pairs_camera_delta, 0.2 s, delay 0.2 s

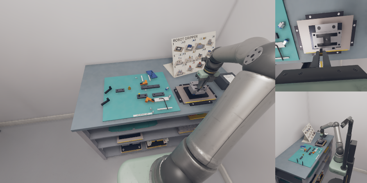R 402 -33 746, -1 67 74, 99 -11 11, 9. Base. Head -9 49. Camera 660, 0 -66 -75

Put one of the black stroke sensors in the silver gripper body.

position x=+0 y=+6 z=+7 grip=-9 | base forward=+0 left=+0 turn_left=+0.0 | head pan=-0.1 tilt=-0.1
